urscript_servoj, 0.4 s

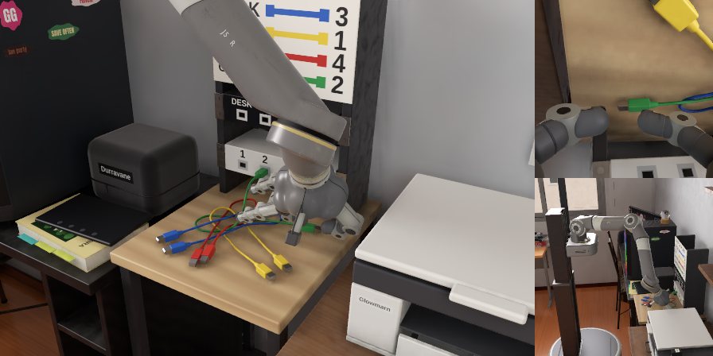R joints 22 79 -37 80 -62 -68 -9, 624 -384 37, 52 19 -84, -19 98 11, 24, tips 0 -25 158, 30 125 157, 0 22 160, -30 125 157. Torso joints 913. Camera -58 -725 495, 76 49 -44, 54 -84 0
servoj([0.3756, 1.3714, -0.6444, 1.3934, -1.0752, -1.1833, -0.1554])
rq_move(214)
set_thumb([0.000, -0.025, 0.158])
set_index([0.030, 0.125, 0.157])
set_middle([0.000, 0.022, 0.160])
set_ring([-0.030, 0.125, 0.157])
set_torso([0.913])

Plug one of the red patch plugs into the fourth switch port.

servoj([0.3449, 1.3947, -0.6420, 1.3694, -1.0549, -1.1258, -0.1627])
